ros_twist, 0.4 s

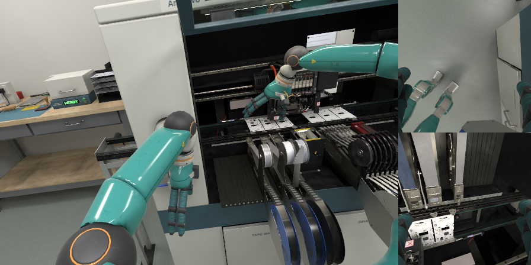R 546 -497 194, 44 3 -90, 59 74 32, 126, tips 0 -75 145, 12 74 147, -12 74 147. L 533 -41 117, 3 15 -99, 55 -83 -11, 126, tips 0 75 146, 12 -74 147, -12 -74 147. Camera 164 206 574, 64 -60 -48, -73 -67 -14

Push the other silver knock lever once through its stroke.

right_twist: {linear: {x: -0.026, y: 0.015, z: 0.012}, angular: {x: 0.00, y: 0.00, z: 0.00}}
right_gripper: {position: 0.126}
right_thumb: {thumb_x: 0.000, thumb_y: 0.000, thumb_z: 0.000}
right_index: {index_x: 0.000, index_y: 0.000, index_z: 0.000}
right_middle: {middle_x: 0.000, middle_y: 0.000, middle_z: 0.000}
left_twist: {linear: {x: 0.000, y: 0.000, z: 0.000}, angular: {x: 0.00, y: 0.00, z: 0.00}}
left_gripper: {position: 0.126}
left_thumb: {thumb_x: 0.000, thumb_y: 0.000, thumb_z: 0.000}
left_index: {index_x: 0.000, index_y: 0.000, index_z: 0.000}
left_middle: {middle_x: 0.000, middle_y: 0.000, middle_z: 0.000}
